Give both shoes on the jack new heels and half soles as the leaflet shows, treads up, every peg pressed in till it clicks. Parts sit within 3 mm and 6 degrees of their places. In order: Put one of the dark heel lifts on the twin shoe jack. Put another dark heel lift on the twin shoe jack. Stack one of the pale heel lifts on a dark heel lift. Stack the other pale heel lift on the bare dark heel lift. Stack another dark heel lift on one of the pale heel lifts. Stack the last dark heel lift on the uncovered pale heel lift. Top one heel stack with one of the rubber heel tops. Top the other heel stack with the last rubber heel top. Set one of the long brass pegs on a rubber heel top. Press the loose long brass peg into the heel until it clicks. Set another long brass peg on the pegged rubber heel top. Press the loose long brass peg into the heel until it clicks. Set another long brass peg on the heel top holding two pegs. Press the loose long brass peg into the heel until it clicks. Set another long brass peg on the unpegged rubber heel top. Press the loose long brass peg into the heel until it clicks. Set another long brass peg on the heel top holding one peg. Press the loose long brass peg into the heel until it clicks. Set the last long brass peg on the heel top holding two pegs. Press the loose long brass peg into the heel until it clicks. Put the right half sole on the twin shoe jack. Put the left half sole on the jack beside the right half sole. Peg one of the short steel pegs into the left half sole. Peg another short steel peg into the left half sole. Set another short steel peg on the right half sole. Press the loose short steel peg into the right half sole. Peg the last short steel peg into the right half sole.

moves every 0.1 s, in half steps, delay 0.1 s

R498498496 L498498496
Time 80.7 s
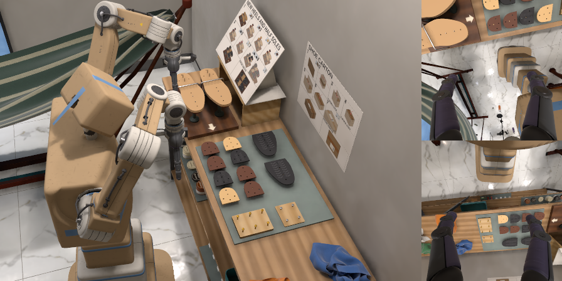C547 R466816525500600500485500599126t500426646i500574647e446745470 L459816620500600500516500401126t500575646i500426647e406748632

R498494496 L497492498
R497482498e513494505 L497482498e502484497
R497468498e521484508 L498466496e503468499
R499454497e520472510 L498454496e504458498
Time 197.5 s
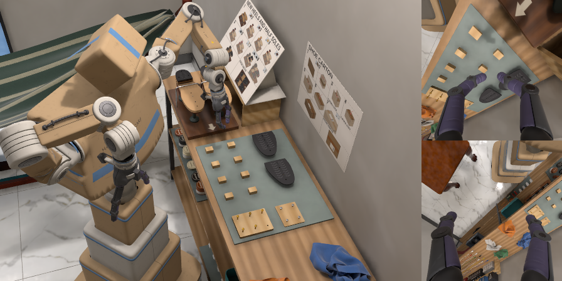C547 R439785460499600500551500586126t500426646i500574647e385717445 L512870622521597489546500589019t500518646i500482646e473775674

L535524398497510496500
L535522400499510496500
L537522399499508496500
L537522399498508498500e580528413
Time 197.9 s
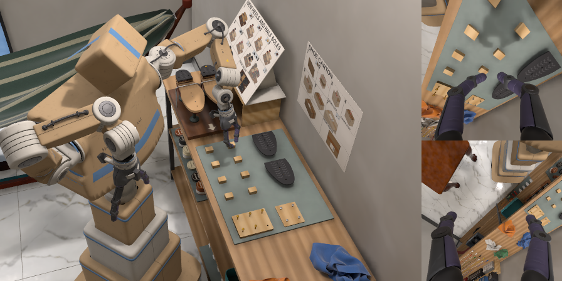C547 R439785460499600500551500586126t500426646i500574647e384717445 L520876600522597487552500586019t500518646i500482646e497783660

L537524397498508498500e573522406
L535522400499508496500e561524406
L535524398499510496500e550526405
L535524398498510498500
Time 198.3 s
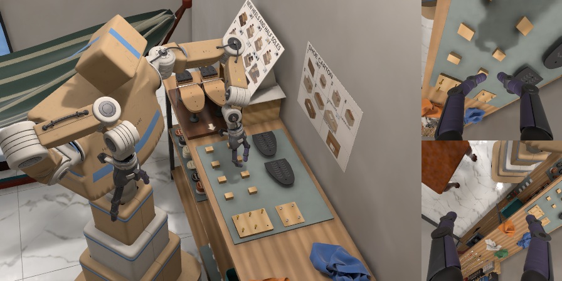C547 R439785460499600500551500586126t500426646i500574647e384717445 L528882578523596485557500582019t500518646i500482646e512789641

L538522401498508498500
L537522399497508496500
L537522399497508496500
L537524399497508496500
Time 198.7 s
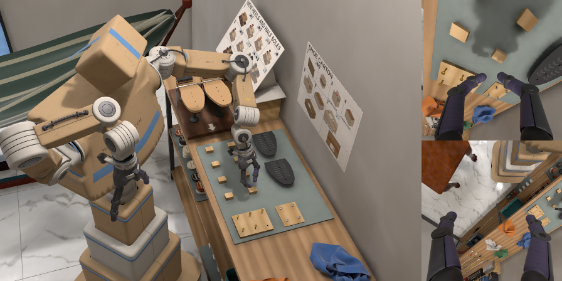C547 R438785460499600500551500586126t500426646i500574647e384717445 L537887557522596482562500579019t500518646i500482646e519794621

L538524401499508496500
L530518419499508496500
L517508451
L507502481498502498500
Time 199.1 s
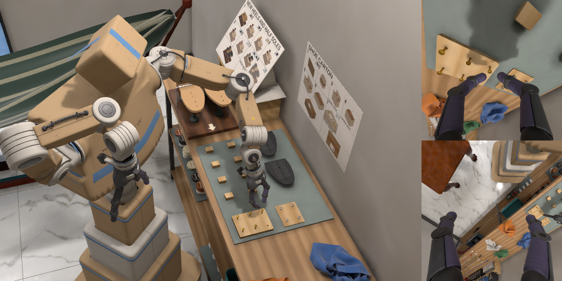C547 R438785460499600500551500586126t500426646i500574647e384717445 L544892538522595480566500575019t500518646i500482646e519799601

L501498496
hold
hold
hold
hold
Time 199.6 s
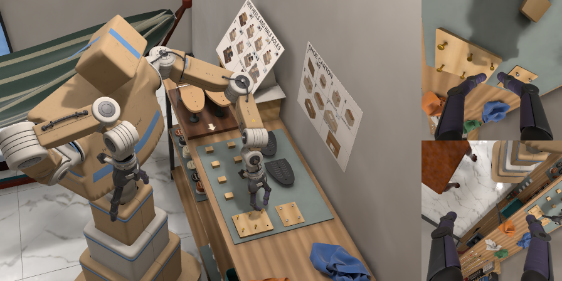C547 R438785460499600500551500586126t500426646i500574647e384717445 L544893536523595479567500575019t500518646i500482646e519800598

L498498502
L499498504
hold
hold
hold
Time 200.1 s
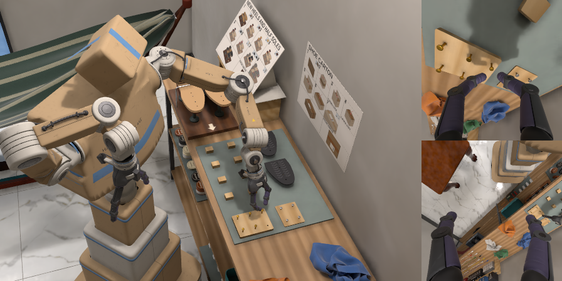C547 R438785460499600500551500586126t500426646i500574647e384717445 L544893537523595479567500575019t500518646i500482646e519800599

L500510502
L500522502
L498526500
L498522500500500498500
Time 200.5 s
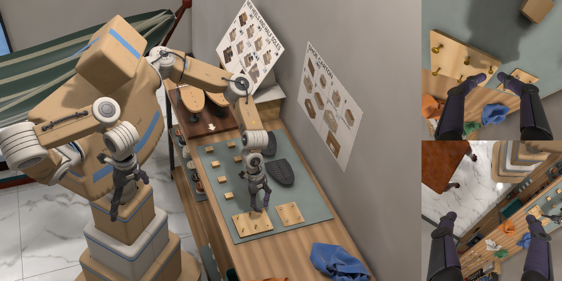C547 R438785460499600500551500586126t500426646i500574647e384717445 L545896537523595480566500575019t500518646i500482646e518801598

hold
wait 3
L498498500
Lt500494500i500505500
L498498500
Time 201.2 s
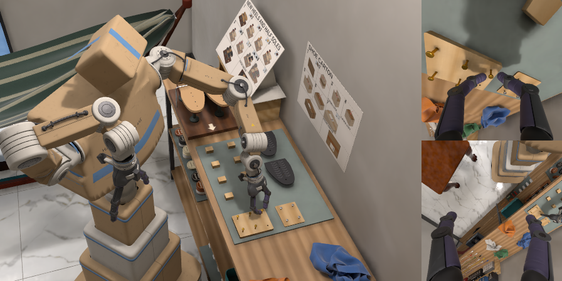C547 R438785460499600500551500586126t500426646i500574647e384717445 L545899537523595480566500575019t500518646i500482646e517803597

L498498500t500494500i500505500
Lt500494500i500505500
Lt500494500i500505500
Lt500498499i500503499
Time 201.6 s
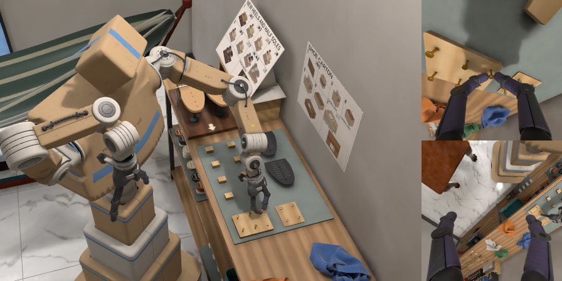C547 R438785460499600500551500586126t500426646i500574647e384717445 L545899537523595480566500575008t500511647i500487647e517803597

Lt500497498i500507497
hold
Lt500494498i500508497
hold
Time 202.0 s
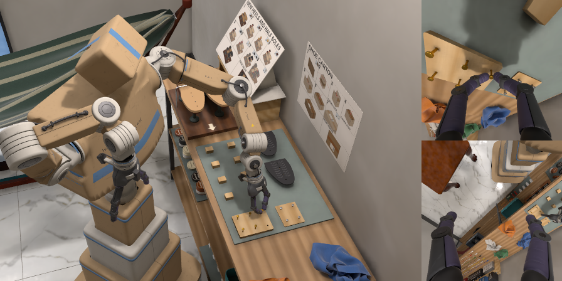C547 R438785460499600500551500586126t500426646i500574647e384717445 L545899537523595480566500575006t500511646i500488647e517803597

L498496500
L498494500
L498488500
L498468502e508478501
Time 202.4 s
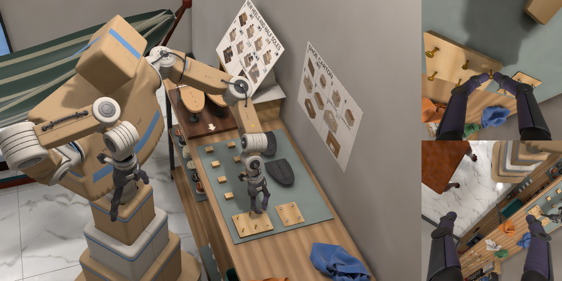C547 R438785460499600500551500586126t500426646i500574647e384717445 L545899537523595480566500575006t500510647i500488647e517803597

L495448509
L483444537
L472450569500498502500i500507498
L463460592500496502500i500508498
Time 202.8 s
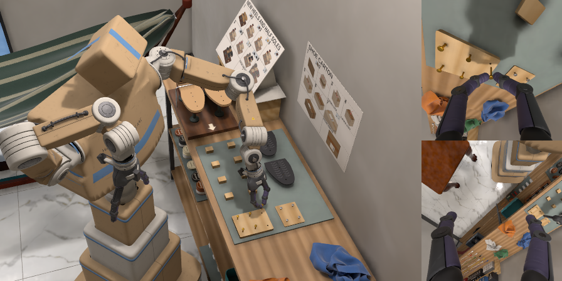C547 R438785460499600500551500586126t500426646i500574647e384717445 L544890540524595480566499575006t500510647i500488647e520798602

L459466601500494500500
L459470601i500508497
L458472599500496502500
L459472601500496502500
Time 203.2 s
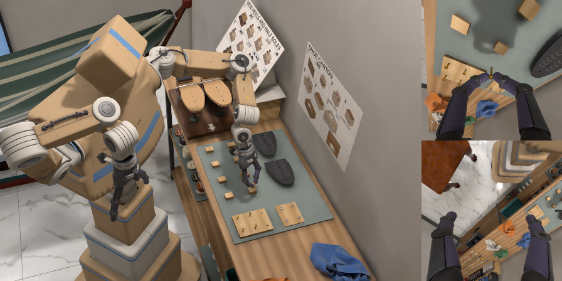C547 R438785460499600500551500586126t500426646i500574647e384717445 L536883560525595480564500577006t500510647i500488647e518793623

L459470601502496502500
L459470601502496502500
L457470602500494502500
L457470604
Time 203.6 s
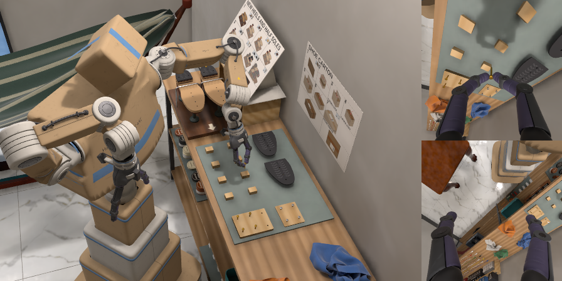C547 R438785460499600500551500586126t500426646i500574647e384717445 L528877581525595481562499579005t500510647i500488647e510788644

L458470599500496500500
L458470599502496500500
L459470601500496500500
L458470599500496502500e381466569
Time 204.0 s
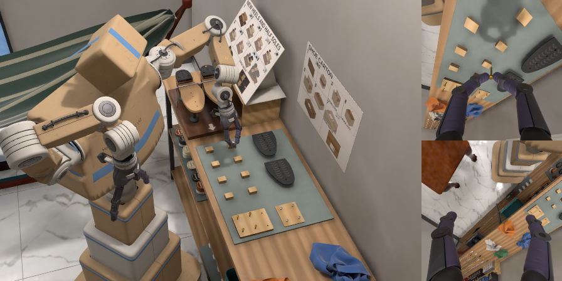C547 R438785460499600500551500586126t500426646i500574647e384717445 L519871603526595482559500581005t500510647i500488647e492781664

L458470599500496502500e375474555
L460470597500496500500e369474540
L460472599500494500500
L463474603
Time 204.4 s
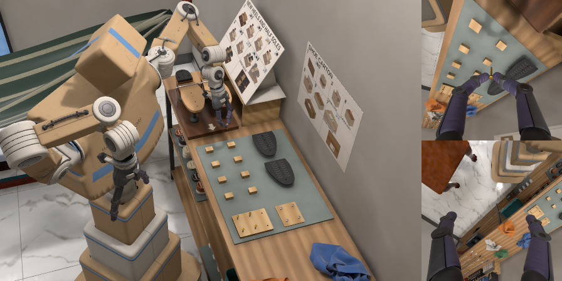C547 R438785460499600500551500586126t500426646i500574647e385717445 L511865624526595482556500583005t500510647i500488647e465774676

L469478604502496500500
L475482605502496500500
L478486609500494500500
L484490610500494500500e452490493
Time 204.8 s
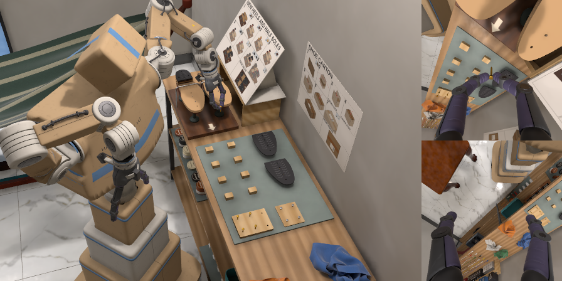C547 R438785460499600500551500586126t500426646i500574647e385717445 L505861646526595483554500584005t500510647i500488647e442768677

L488494611e471496494
L490496611502496500500
L493496612502494500500
L493496612502494500500
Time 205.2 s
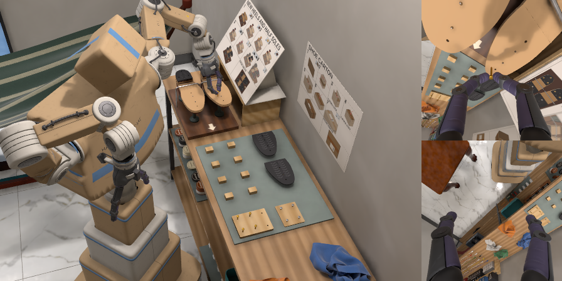C547 R438785461499600500551500586126t500426646i500574647e385717445 L502860669527595484551501586005t500510647i500488647e435767676

L492498610502496500500
L492498608502496500500
L492496610502494500500
L492498610502494500500
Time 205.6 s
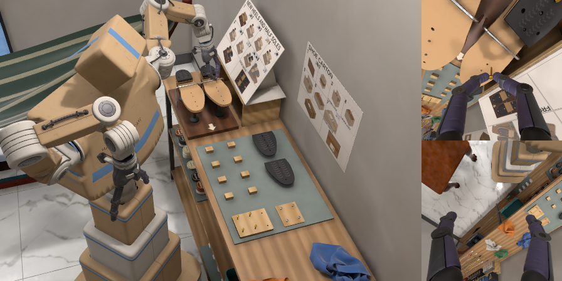C547 R438785460499600500551500586126t500426646i500574647e385717445 L501860693527595484548501588005t500510647i500488647e441766676

L492500606
L493500574
L494500537504498501500
L494500513
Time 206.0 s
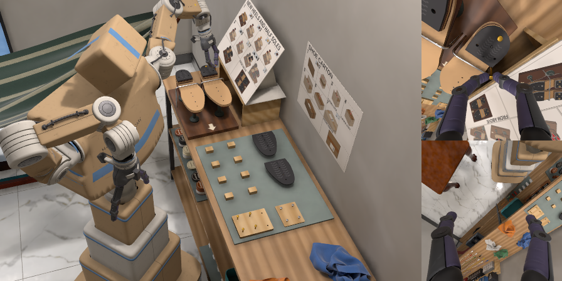C547 R439785461499600500551500586126t500426646i500574647e385717445 L500860713528595485546501589005t500510647i500488647e453769677

L496498503502498500500
hold
hold
hold
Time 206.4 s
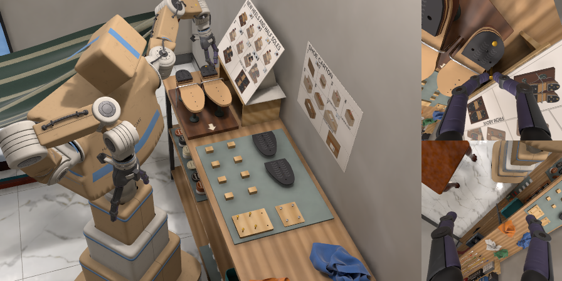C547 R438785460499600500551500586126t500426646i500574647e384717445 L500861715528595486545500589005t500510647i500488647e454770677

hold
L499496496
L497496494t500496499
hold
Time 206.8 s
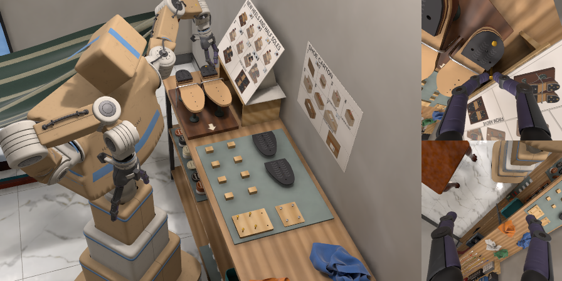C547 R438785460499600500551500586126t500426646i500574647e385717445 L500861715528595486545500589005t500510647i500488647e454770677

hold
hold
L498498498
L494500501
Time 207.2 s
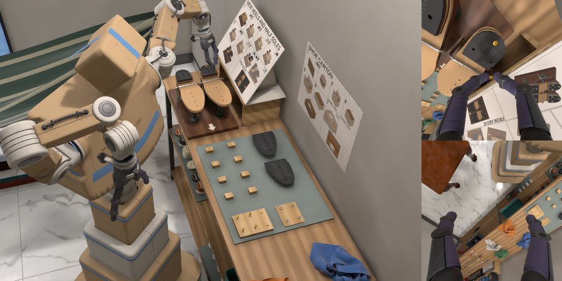C547 R438785460499600500551500586126t500426646i500574647e385717445 L500861715528595486545500589006t500511647i500488647e454770677

L490502501
L490504501
L492504501
L496504499
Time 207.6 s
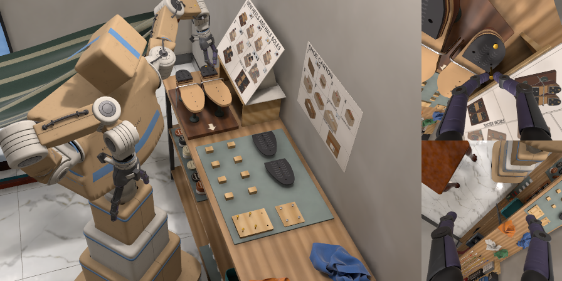C547 R438785460499600500551500586126t500426646i500574647e385717445 L498862715528595486545500589006t500511647i500488647e453770677

L498504498
L498504498
L498504498
L498504498
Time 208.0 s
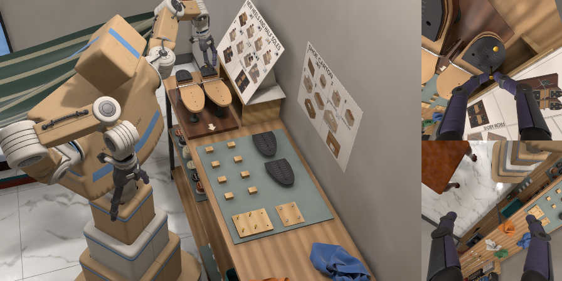C547 R438785460499600500551500586126t500426646i500574647e385717445 L498863716528595486545500589006t500511647i500488647e454772678

L498504498
L498504498
L498502500
hold
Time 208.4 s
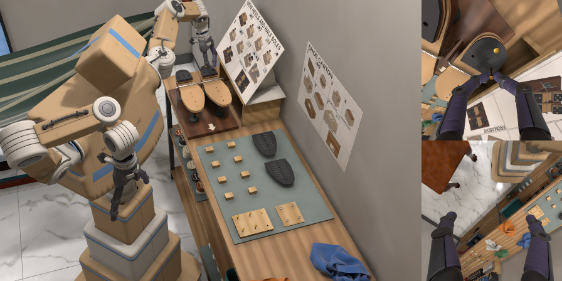C547 R438785460499600500551500586126t500426646i500574647e385717445 L498865715528595486545500589006t500511647i500488647e454773678

hold
hold
Lt500497499i500504499
Lt500499500i500501500
Lt500502500i500498500
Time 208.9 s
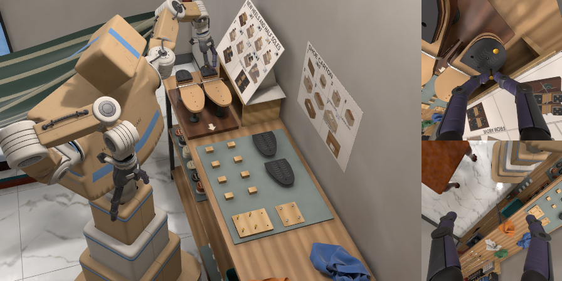C547 R438785460499600500551500586126t500426646i500574647e385717445 L498865716528595486545500589006t500511647i500488647e454773678

Lt500504500i500496500
Lt500507499i500494499
Lt500505499i500496499
Lt500502499i500499499
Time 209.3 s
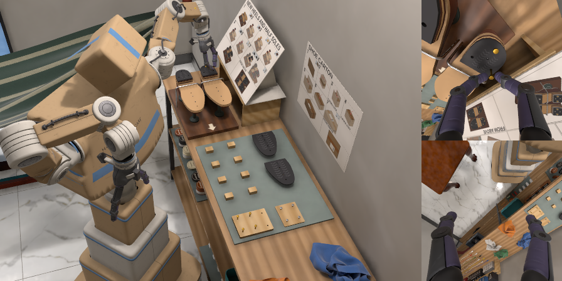C547 R438785460499600500551500586126t500426646i500574647e385717445 L498865716528595486545500589014t500515647i500485647e454773678

Li500501500
L497490496t500499500
L495476497
L496474499
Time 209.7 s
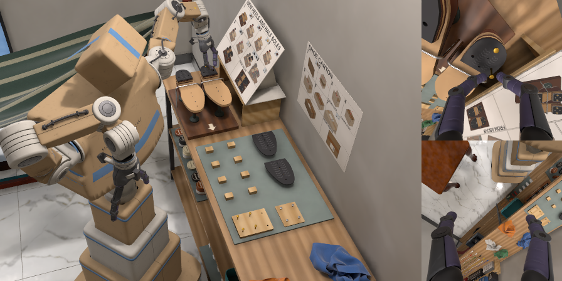C547 R438785460499600500551500586126t500426646i500574647e385717445 L498864715528595486545500589016t500517646i500484647e454773678

hold
L498494498
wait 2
Lt500494500i500505500
hold
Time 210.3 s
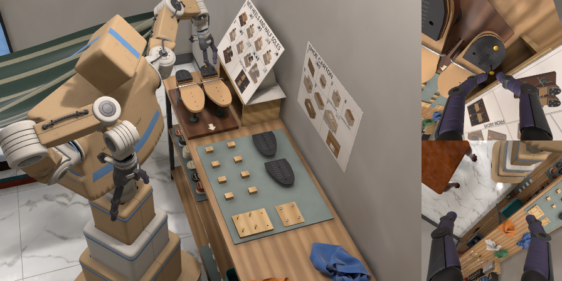C547 R438785461499600500551500586126t500426646i500574647e385717445 L498862716528595486545500589016t500516646i500484647e453770677

Lt500494500i500505500
Lt500494500i500505500
Lt500494500i500505500
Li500505500
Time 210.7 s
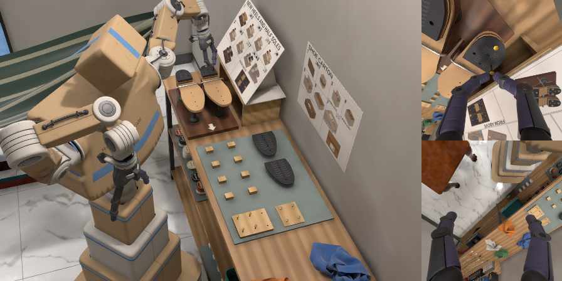C547 R438785460499600500551500586126t500426646i500574647e385717445 L498862716528595486545500589003t500509646i500489647e453770677

L500498498503500508500t500498499i500501499
L504498497509500521500t500494497i500508496
L504502497511500523500t500493497i500509496
L499506496t500496498i500506498
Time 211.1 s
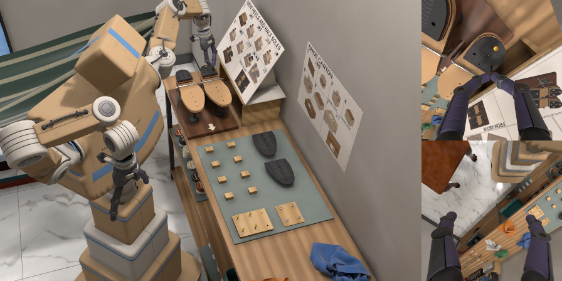C547 R438785461500600500551500586126t500426646i500574647e385717445 L498862716521597489545500589000t500505646i500492646e456769677

L497510496503500504500
L496512499
L496514501t500491496i500514494
L500514498t500486493i500522489
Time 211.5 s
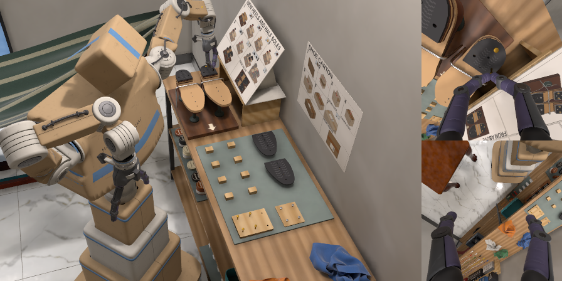C547 R438785460499600500551500586126t500426646i500574647e385717445 L498864715516598492545500589000t500505646i500492646e459769677

L500514498t500484492i500524487
L498516498
L498520498
L498520498
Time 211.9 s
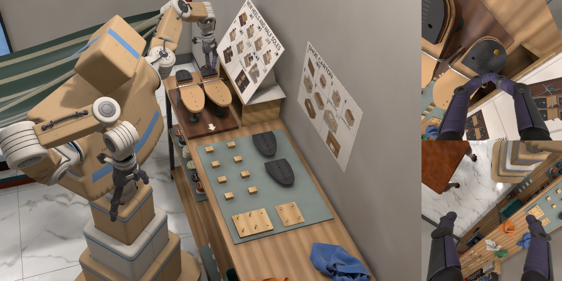C547 R438785460499600500551500586126t500426646i500574647e385717445 L498867715516598492545500589000t500504645i500493646e460771677

L500516498
hold
hold
hold
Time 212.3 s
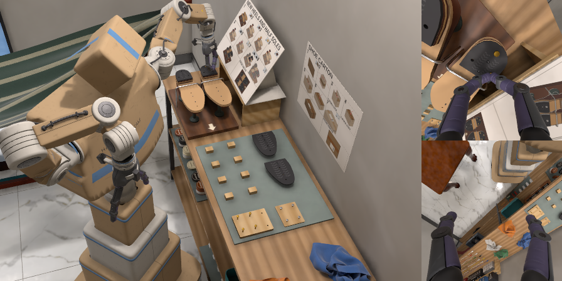C547 R438785460499600500551500586126t500426646i500574647e385717445 L498868715516598493545500589000t500504645i500493646e460772677

L500490484t500487493i500521489
L501474464t500498497i500509495
L505474428498504498500t500509500i500494500e446472502
L503482398t500513501i500489501
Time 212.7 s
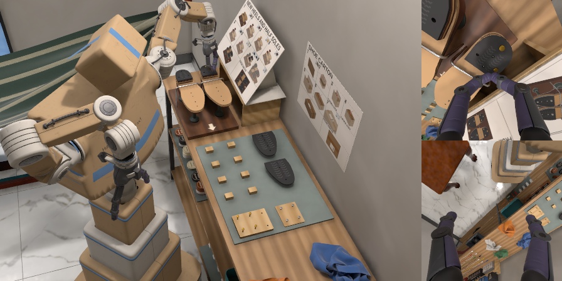C547 R439785461499600500551501586126t500426646i500574647e385717445 L499866711515599492545500589000t500506645i500494645e457769677

L503490386497504496500t500511501
L505496386497504496500
L507498388496504499500
L507498386496504499500i500498500
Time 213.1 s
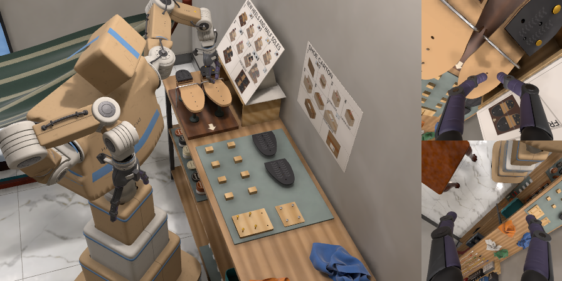C547 R438785460499600500551500586126t500426646i500574647e385717445 L500864688517598492548499588018t500518646i500484647e445766677

L505498386498504498500i500499500
L505496388498506498500
L505496386496506499500e512512502
L507500388495504497500e521520505
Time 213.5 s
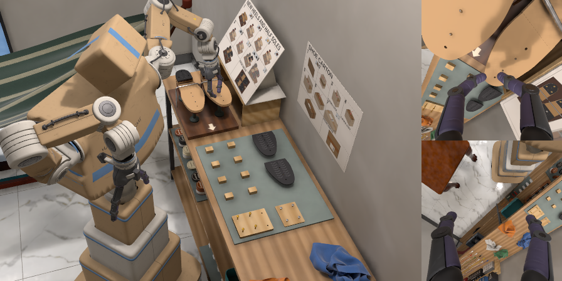C547 R438785460499600500551500586126t500426646i500574647e385717445 L502864664518598490551499586019t500518646i500482647e443766677

L511504387497504496500e543524504
L512506389498504498500
L516510390498504498500
L520512390498504498500
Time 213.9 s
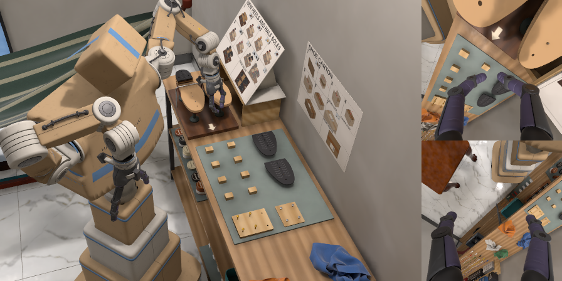C547 R438785461499600500551500586126t500426646i500574647e385717445 L505866641519597489553499585019t500518646i500482647e451770678

L521516396498504498500
L523518395496504499500
L523520397498504498500
L525520395498504498500
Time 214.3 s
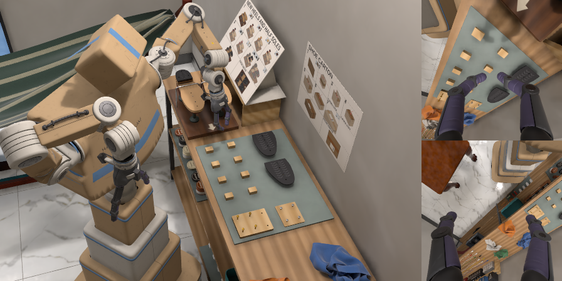C547 R439785460499600500551500586126t500426646i500574647e385717445 L510870619520597487556500583019t500518646i500482647e474776674

L525520395498504498500
L525520397498504498500
L523518399500504498500
L523518399500504498500e584526400
